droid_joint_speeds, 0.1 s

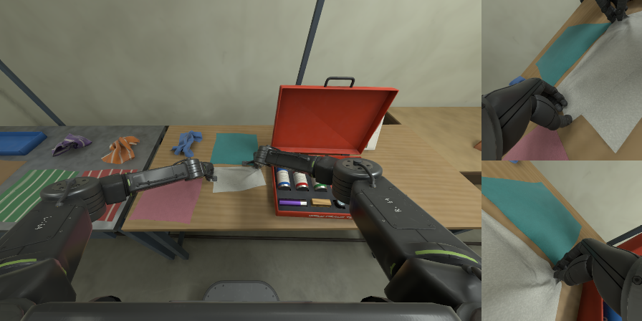R joints 68 18 -100 63 39 -47 70, 639 -76 18, 0 0 -100, 100 3 0, 0, tips 12 34 104, 19 42 105, 4 41 105, -11 38 102, -24 40 92. L joints 61 37 -93 86 31 -46 65, 577 148 13, 1 0 -100, -99 16 -1, 16, tips 12 -25 105, 18 -55 105, 3 -53 106, -10 -54 102, -23 -55 92. Torso joints 775. Base. Head 0 49. Camera 132 0 642, 66 0 -75, 0 -100 0

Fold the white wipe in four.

[0.00, 0.00, 0.00, 0.00, 0.00, 0.00, 0.00, 1.00, 0.000, 0.000, 0.000, 0.000, 0.000, 0.000, 0.000, 0.000, 0.000, 0.000, 0.000, 0.000, 0.000, 0.000, 0.000, 0.00, 0.00, 0.00, 0.00, 0.00, 0.00, 0.00, 0.93, 0.000, -0.009, 0.000, 0.000, 0.010, 0.000, 0.000, 0.014, 0.001, 0.000, 0.013, 0.000, 0.000, 0.013, 0.000, 0.000, 0.000, 0.000, 0.00, 0.00, 0.00]
